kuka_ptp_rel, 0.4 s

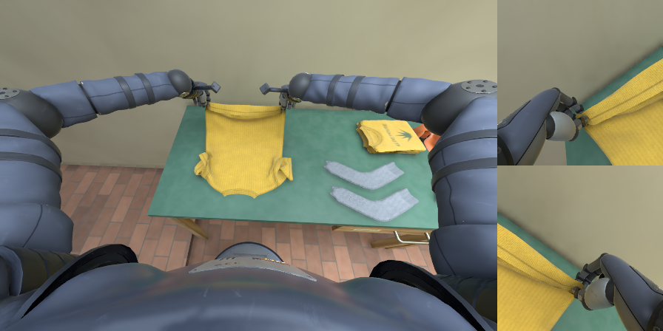R joints 91 27 -107 82 48 -54 76, 692 -108 957, 14 0 -99, 99 0 14, 0, tips 17 43 122, 22 58 126, 4 57 124, -12 53 122, -27 55 109. L joints 88 41 -102 84 49 -48 64, 695 214 956, 14 0 -99, -99 1 -14, 0, tips 20 -52 120, 22 -65 127, 4 -46 120, -12 -51 122, -27 -53 109. Torso joints 720. Base. Head 3 58. Camera 119 3 1417, 53 3 -85, 5 -100 0

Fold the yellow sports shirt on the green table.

R: PTP_REL {A1 -5.72, A2 -5.29, A3 -0.63, A4 -13.25, A5 -3.90, A6 8.01, A7 -0.67}
L: PTP_REL {A1 -5.61, A2 -6.23, A3 0.36, A4 -12.95, A5 -3.88, A6 7.52, A7 -0.02}
SET_torso({t1 4.7})
